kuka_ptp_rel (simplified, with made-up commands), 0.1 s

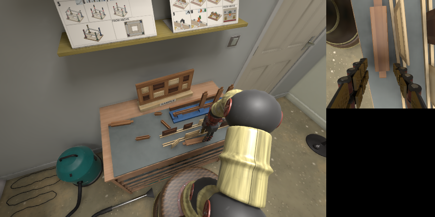R joints 40 -17 75 88 1 35 -122, 346 -257 87, -1 2 -100, 99 -16 -1, 50. Torso joints 260. Camera 44 162 945, 57 -22 -79, -36 -93 0

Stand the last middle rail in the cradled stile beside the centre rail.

PTP_REL {A1 -0.11, A2 -0.07, A3 0.06, A4 0.11, A5 -0.24, A6 -0.20, A7 0.02}
